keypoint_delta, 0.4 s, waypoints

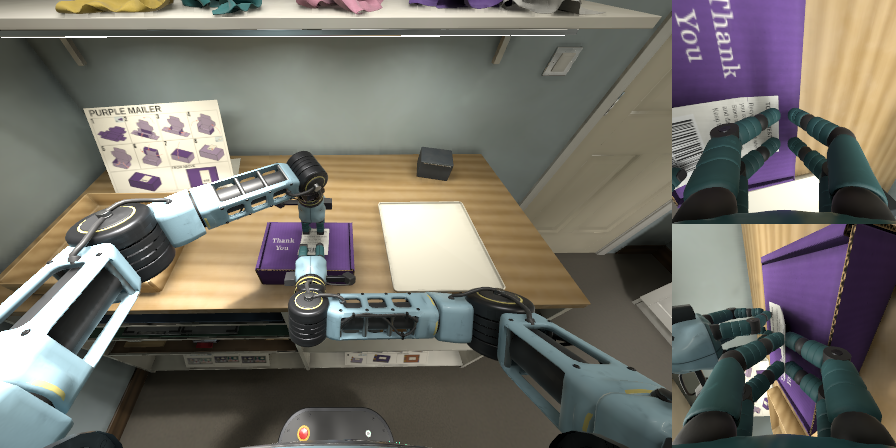R -58 502 341, -6 47 88, 0 88 -47, 0, tips 18 -6 131, 19 7 131, -19 7 131, -19 -6 131. L -58 513 449, 0 97 24, 1 -24 97, 7, tips 19 11 131, 19 -12 131, -19 -12 130, -19 12 131. Base. Head 0 49. Camera 610, 0 75 66, 100 0 0

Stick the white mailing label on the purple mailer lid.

R500494501499481509499520489t500488500i500515499m500512500r500488500 L500505502499499504499501495t500500500i500498502m500498502r500500500 B500500500 E500499
